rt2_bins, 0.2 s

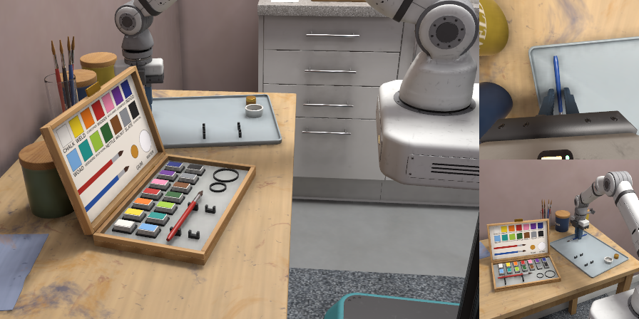R 723 -54 17, 0 0 -100, -97 -24 0, 18. Base. Camera 256 1203 562, 16 -87 -46, -98 -18 -1

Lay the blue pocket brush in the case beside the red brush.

0 128 128 128 127 128 128 254 128 128 128
